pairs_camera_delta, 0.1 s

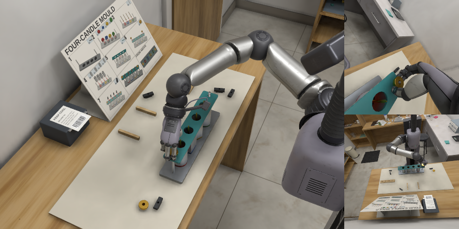R 4 110 1198, 0 68 73, -27 71 -65, 22, tips 12 23 104, 20 58 105, 4 57 104, -8 34 52. Base. Camera 1063, 0 -69 -72

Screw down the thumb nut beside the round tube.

position x=+0 y=+0 z=-2 rotation rx=-1.1 ry=+21.5 rz=+23.1 grip=-15 thumb thumb_x=+3 thumb_y=+22 thumb_z=-8 index index_x=-1 index_y=-13 index_z=-4 middle middle_x=+0 middle_y=-10 middle_z=-4 ring ring_x=+0 ring_y=+0 ring_z=-2 | base forward=+0 left=+0 turn_left=+0.0
